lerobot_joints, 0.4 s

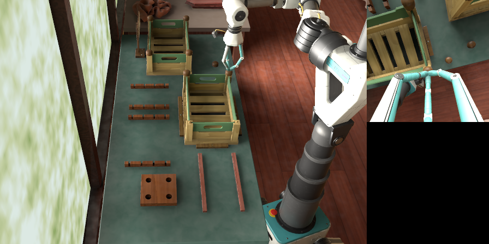R joints 103 129 -102 125 -98 93 -29, 171 -512 152, 0 0 -100, -90 -44 0, 0, tips 0 -4 200, 5 3 200, -4 3 200. Torso joints 417. Base. Camera 949 829 1328, -27 -65 -71, -93 36 2
{"j1.pos": 103.3, "j2.pos": 128.5, "j3.pos": -102.2, "j4.pos": 124.8, "j5.pos": -98.0, "j6.pos": 92.6, "j7.pos": -29.1, "grip.pos": 0, "thumb_x.pos": 0.0, "thumb_y.pos": -4.1, "thumb_z.pos": 199.6, "index_x.pos": 5.0, "index_y.pos": 2.9, "index_z.pos": 199.5, "middle_x.pos": -3.7, "middle_y.pos": 3.0, "middle_z.pos": 199.6, "t1.pos": 416.7, "forward.pos": 0.0, "left.pos": 0.0, "turn_left.pos": 0.0}

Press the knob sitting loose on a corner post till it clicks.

{"j1.pos": 103.0, "j2.pos": 128.7, "j3.pos": -104.9, "j4.pos": 123.6, "j5.pos": -99.4, "j6.pos": 89.9, "j7.pos": -30.1, "grip.pos": 28, "thumb_x.pos": 0.0, "thumb_y.pos": 24.2, "thumb_z.pos": 186.1, "index_x.pos": -30.1, "index_y.pos": -16.8, "index_z.pos": 179.0, "middle_x.pos": 31.7, "middle_y.pos": -17.9, "middle_z.pos": 178.9, "t1.pos": 416.0, "forward.pos": 0.0, "left.pos": 0.1, "turn_left.pos": 0.0}
